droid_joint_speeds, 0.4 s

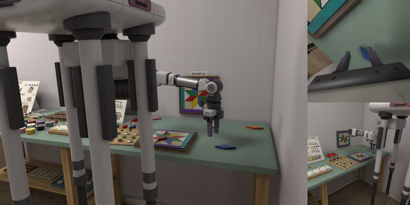R joints -10 91 97 116 92 84 6, 534 -320 77, -1 1 -100, 93 -37 -2, 50. Torso joints 662. Base. Camera -609 -487 479, 90 37 -21, 37 -93 -4

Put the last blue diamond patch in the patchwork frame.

[0.33, -0.09, 0.07, -0.34, 0.07, -0.07, -0.12, 0.54, 0.000, 0.000, 0.000, 0.000]
